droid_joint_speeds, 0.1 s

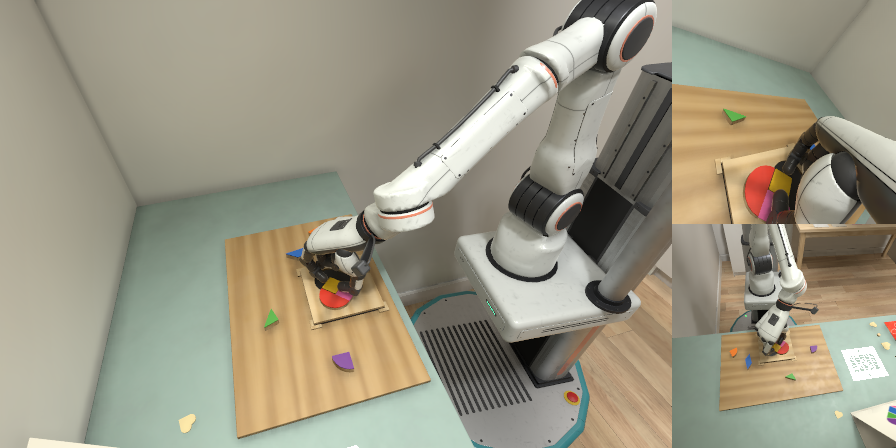R joints -18 0 124 -60 53 77, 555 55 26, 0 2 -100, 73 -68 -1, 14, tips 24 41 155, 25 89 157, 9 64 89, -15 61 80, -31 60 72. Torso joints 402. Base. Camera 619 558 649, -11 -74 -66, -98 18 -3

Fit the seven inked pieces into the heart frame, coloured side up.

[0.00, 0.00, 0.00, 0.00, 0.00, 0.00, 0.91, 0.000, -0.040, 0.010, 0.000, 0.030, 0.010, 0.000, 0.000, 0.000, 0.000, 0.000, 0.000, 0.000, 0.000, 0.000, 0.000, 0.000, 0.000, 0.00]
